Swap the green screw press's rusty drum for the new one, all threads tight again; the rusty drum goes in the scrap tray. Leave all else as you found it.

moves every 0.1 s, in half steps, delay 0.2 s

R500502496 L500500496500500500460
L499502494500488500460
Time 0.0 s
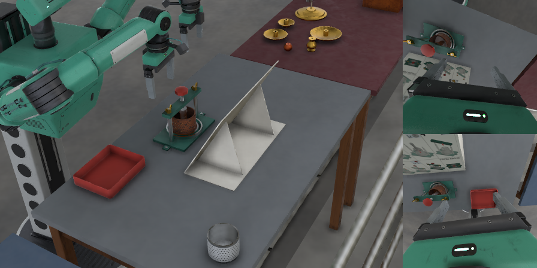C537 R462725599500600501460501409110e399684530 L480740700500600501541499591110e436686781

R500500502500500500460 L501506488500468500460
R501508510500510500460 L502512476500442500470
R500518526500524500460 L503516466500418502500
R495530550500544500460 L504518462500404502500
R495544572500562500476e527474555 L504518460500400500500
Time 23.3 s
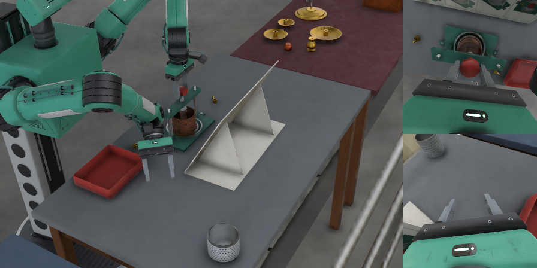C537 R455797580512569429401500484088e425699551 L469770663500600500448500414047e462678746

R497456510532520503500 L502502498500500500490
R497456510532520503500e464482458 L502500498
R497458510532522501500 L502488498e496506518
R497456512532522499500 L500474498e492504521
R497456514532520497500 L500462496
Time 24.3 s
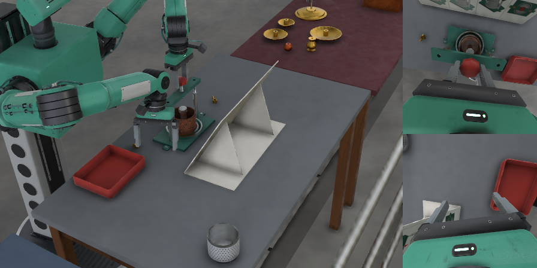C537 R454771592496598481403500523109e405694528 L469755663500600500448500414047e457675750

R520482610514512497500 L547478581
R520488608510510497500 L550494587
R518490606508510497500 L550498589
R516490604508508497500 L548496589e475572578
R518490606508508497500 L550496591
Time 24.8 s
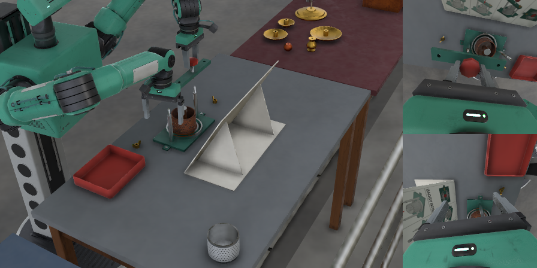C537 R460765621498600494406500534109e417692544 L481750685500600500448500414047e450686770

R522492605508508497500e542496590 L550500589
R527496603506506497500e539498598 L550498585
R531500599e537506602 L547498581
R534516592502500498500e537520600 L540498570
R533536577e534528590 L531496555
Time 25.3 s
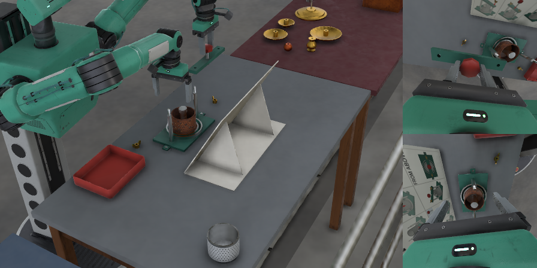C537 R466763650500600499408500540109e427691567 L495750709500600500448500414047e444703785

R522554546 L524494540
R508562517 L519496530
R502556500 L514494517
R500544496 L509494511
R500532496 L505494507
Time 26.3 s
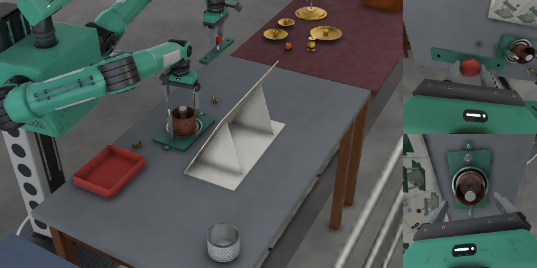C537 R471781663500600499408500540109e435702580 L502750722500600500448500414047e442710789

R500520496
R500540496
R500556496
R500560498502500500500
R498552498
R498536498
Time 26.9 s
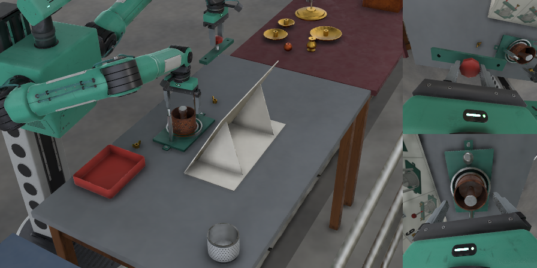C537 R471791662500600499408500540109e437707580 L502750722500600500448500414047e442710789

R500522498
R500512498
hold
R500502496
R500500496500500500460
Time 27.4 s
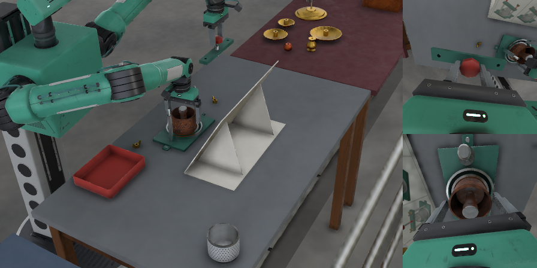C537 R471798663500600500408500540109e438710581 L502750722500600500448500414047e442710789

R500500496500500500460
R500500498500500500460
R500500498500500500460
R500498498500500500490
R500484498500500500490
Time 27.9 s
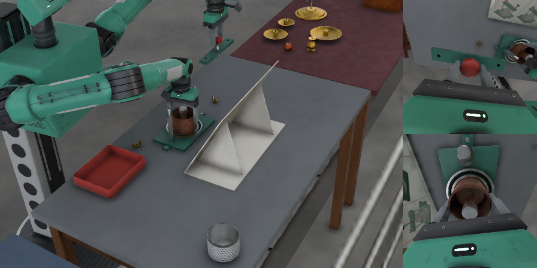C537 R471798662500600500408500540089e438710581 L502750722500600500448500414047e442710789

R500464498500500500490
R500436496
R500412496
R500398498e483450506
R500392498e481448508
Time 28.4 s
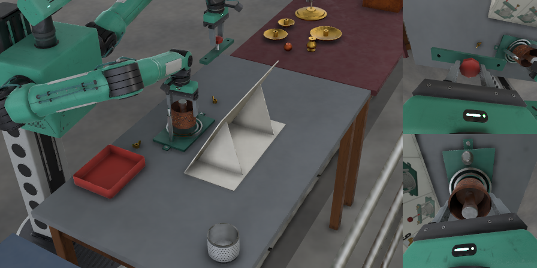C537 R471786662500600500408500540089e435704579 L502750722500600500448500414047e442710789

R498390496e479450506
R493396489e480454502
R471422465e476458476
R447452441e471464447
R433482425e468474433
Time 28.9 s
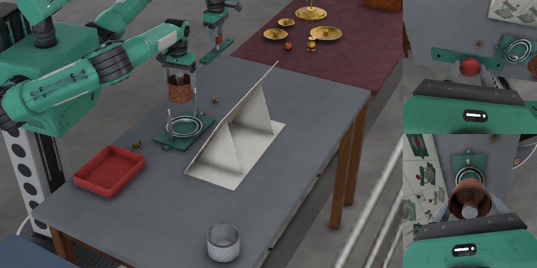C537 R468759660500600500408500540089e429690575 L502750722500600500448500414047e442710789

R427502421e466484429
R425512419e464490428
R427514419e462492430
R427514419e460494430
R425514419e456496432
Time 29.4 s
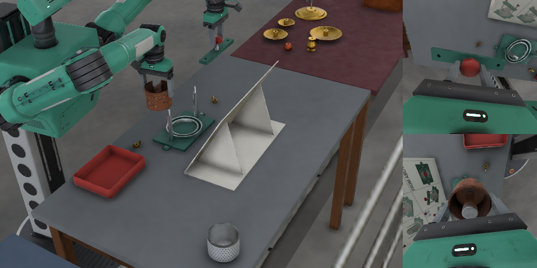C537 R449758639501600500408501540089e418685552 L502750722500600500448500414047e442710789

R425514419e452498433
R425514419e448500433
R425514419e444504433
R427520421e442510436
R438540432e458520450
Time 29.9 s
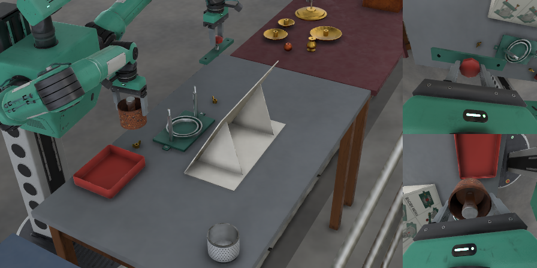C537 R428762618501600500408501540089e402686530 L502750722500600500448500414047e442710789

R455560448e481528466
R475570472e509528489
R491566489e528526505
R498552496e531520511
R500540496e527514513
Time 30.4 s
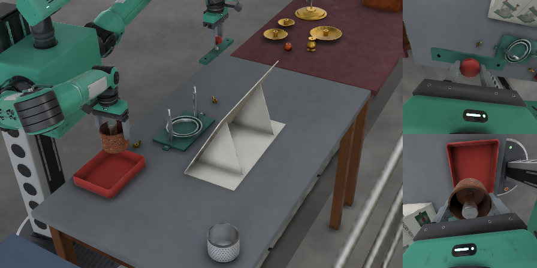C537 R417777607500600500408500540089e397694520 L502750722500600500448500414047e442710789

R498528496e521510512
R498518498e517506512
R500510498e513502511
Re511498509
R502500496
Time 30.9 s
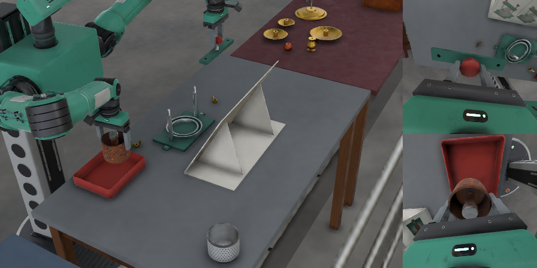C537 R417785607500600500408500540089e400698521 L502750722500600500448500414047e442710789

hold
hold
R500498498
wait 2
R500516498
R500534496
R500550496
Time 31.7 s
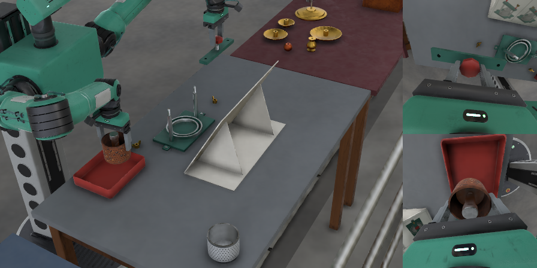C537 R417785607500600500408500540089e401699521 L502750722500600500448500414047e442710790

R500558496e533528517
R500548498e529524517
R500532498e521516512
R500518498e517508512
R500510498500500500521e513502509
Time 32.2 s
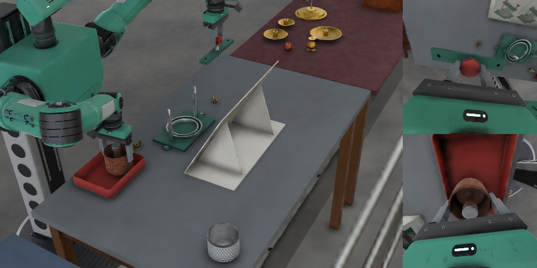C537 R417799607500600500408500540089e406706522 L502750722500600500448500414047e442710789

Re511500511
hold
R500504496
R498500496
R498484498
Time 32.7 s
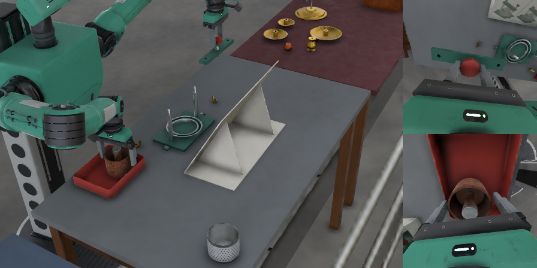C537 R417801607500600499408500540110e407707523 L502750722500600500448500414047e442710789

R500466498
R500464496
R502468496
R502478498
R502488498
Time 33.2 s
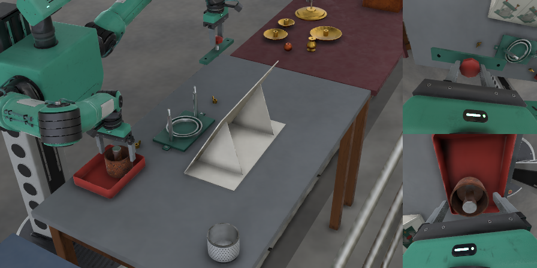C537 R417794607500600499408500540110e404703522 L502750722500600500448500414047e442710790

hold
hold
hold
R500500498
R500498498502500500460
R500498496502500500460
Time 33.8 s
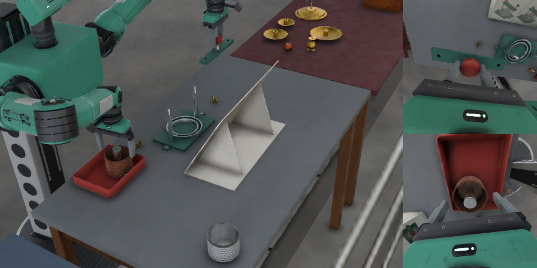C537 R417792607500600499408500540110e403702521 L502750722500600500448500414047e442710789

R500500496500500500460
R500500498500500500460
R500500498500500500460
R500502496500500500465
R500502496
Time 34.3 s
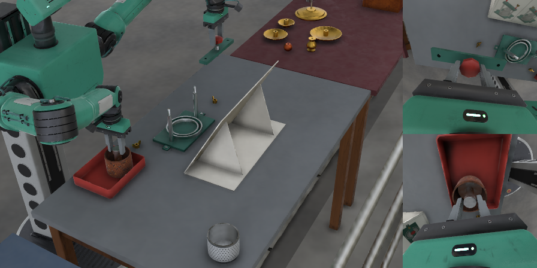C537 R417791607500600500408500540029e403702521 L502750722500600500448500414047e442710789

hold
R500498496e507486513
R500484496
R500466498
R500454498
R500448498
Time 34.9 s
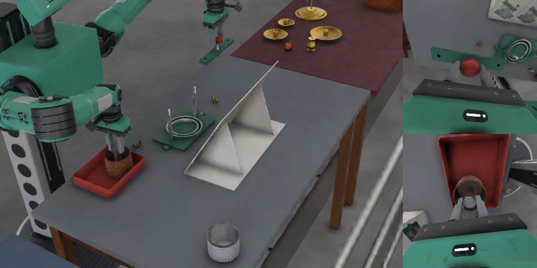C537 R417787607500600500408500540029e401699521 L502750722500600500448500414047e442710790

R502446498
R500446496
R500440496e479464506
R505434494e477462506
R520438478
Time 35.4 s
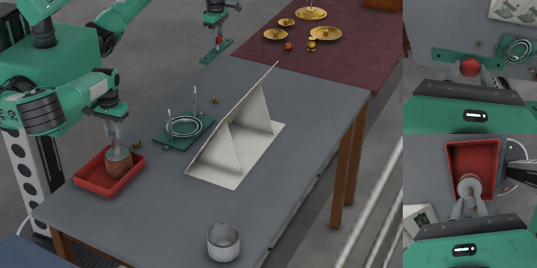C537 R417772607500600500408500540029e394692520 L502750722500600500448500414047e442710790

R538450457
R556472437
R567492426
R570502422e484522480
R572502420e487518485
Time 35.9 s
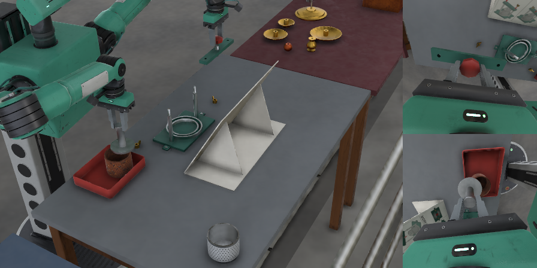C537 R429761595500600500408500540029e385694513 L502750722500600500448500414047e442710790

R574500420e495518487
R572502420e499518490
R572504420e505516494
R574504420e510514499
R574502420e514512501
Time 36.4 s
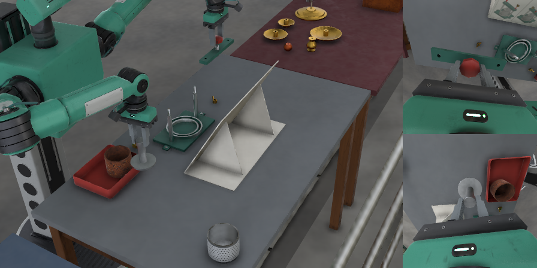C537 R448761574500600500408500540029e381700508 L502750722500600500448500414047e442710790

R574502420e518512504
R572502420e523510508
R572504420e527510511
R574504420e531510513
R574502420e537506517
